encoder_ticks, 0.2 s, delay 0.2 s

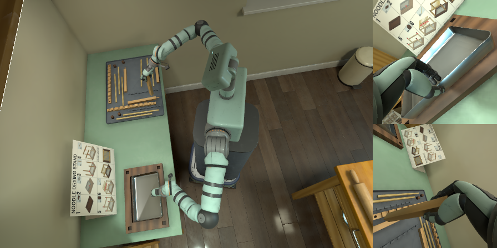R joints 48 74 -53 111 84 -43 7, 497 -231 1073, 26 1 -96, 61 77 18, 16, tips 12 21 104, 18 48 107, 3 52 105. L joints -7 77 -35 116 29 -52 93, 317 424 870, -3 -1 -100, -95 -30 3, 13, tips 13 -27 105, 18 -52 106, 3 -52 105. Torso joints 371. Base. Camera 35 586 2300, 12 -40 -91, -99 -15 -6
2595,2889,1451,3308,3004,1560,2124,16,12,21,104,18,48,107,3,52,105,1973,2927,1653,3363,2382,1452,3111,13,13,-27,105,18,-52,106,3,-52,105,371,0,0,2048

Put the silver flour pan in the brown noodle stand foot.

2595,2889,1451,3308,3005,1560,2124,1,14,32,102,17,39,104,3,52,105,1972,2927,1653,3364,2382,1452,3111,2,13,-32,105,18,-46,106,3,-47,105,371,0,0,2048
